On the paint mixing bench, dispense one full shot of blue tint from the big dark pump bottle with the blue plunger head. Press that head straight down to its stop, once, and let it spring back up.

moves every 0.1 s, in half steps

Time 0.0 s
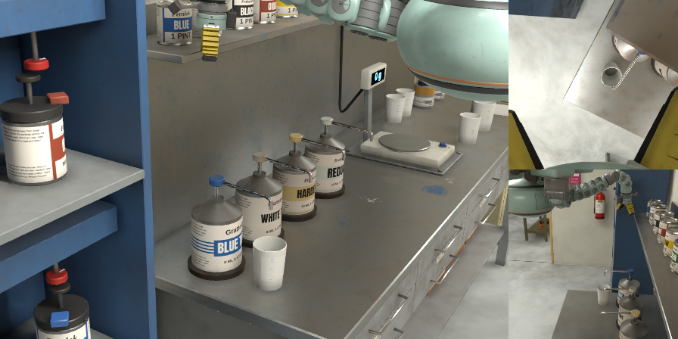C522 R477586636492600495491504600087e518542625

R500500500500500500460
R503506493502500496460
R507518481503502490460
R509532471508502484500
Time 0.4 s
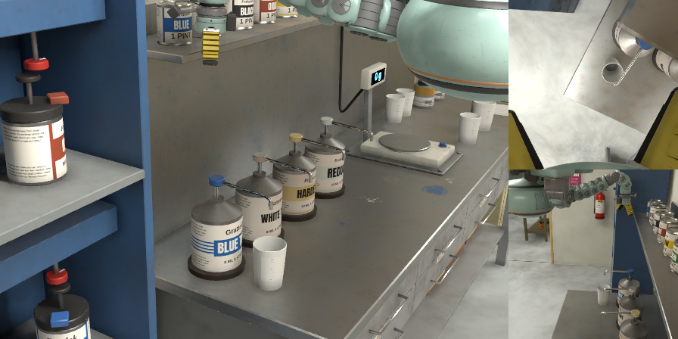C522 R478589633497600497492503600086e518543623

R512540466515502478500
R511548463523500480460
R506552470530500483460
R503552479535496488460e489522455
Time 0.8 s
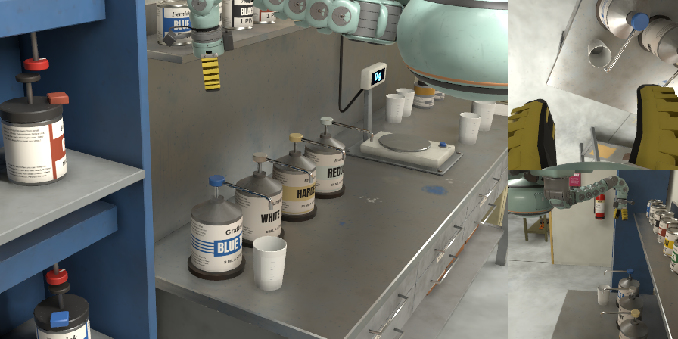C522 R479599626511598515492486599058e514549615

R498548490537492493460e493526454
R493546501535488497460
R489548513532488502460
R490550520527484504463
